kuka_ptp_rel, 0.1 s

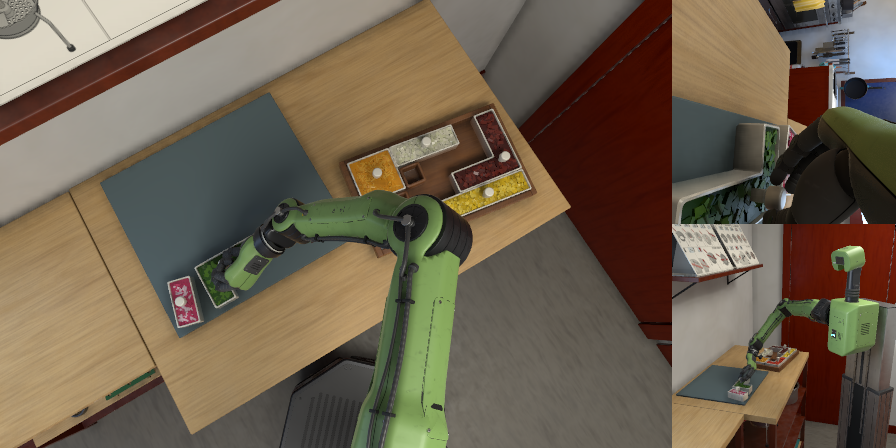R joints -45 84 93 31 -2, 408 -428 74, 72 -5 -69, 8 100 1, 23, tips 15 27 125, 24 64 126, 6 66 126, -10 40 66. Torso joints 781. Base. Camera 169 -377 1079, 4 -18 -98, -98 -22 0

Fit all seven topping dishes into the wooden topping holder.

PTP_REL {A1 -0.07, A2 -0.04, A3 0.31, A4 -0.74, A5 0.07}
GRIP(12.8)
SET_thumb({thumb_x 0.1, thumb_y 2.8, thumb_z 0.1})
SET_index({index_x 0.0, index_y -2.5, index_z 0.0})
SET_middle({middle_x 0.0, middle_y -2.2, middle_z 0.0})
